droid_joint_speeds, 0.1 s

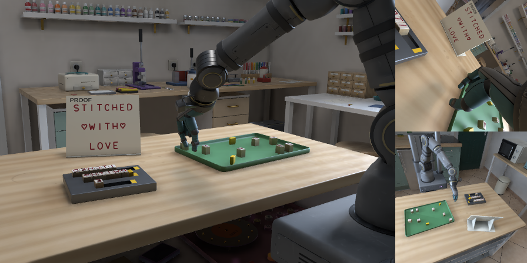R joints -28 15 0 112 -47 32 63, 490 159 65, -1 -12 -99, 100 -4 -1, 17, tips 13 19 104, 13 60 105, 5 37 62. Torso joints 447. Base. Camera -278 638 307, 82 -53 -22, -54 -84 1

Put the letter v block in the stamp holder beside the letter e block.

[1.00, -0.21, 0.08, 0.30, 1.07, -0.69, -1.69, 0.79, 0.000, 0.000, 0.000, 0.000, 0.000, 0.000, 0.000, 0.000, 0.000, 0.000, 0.000, 0.000, 0.00]
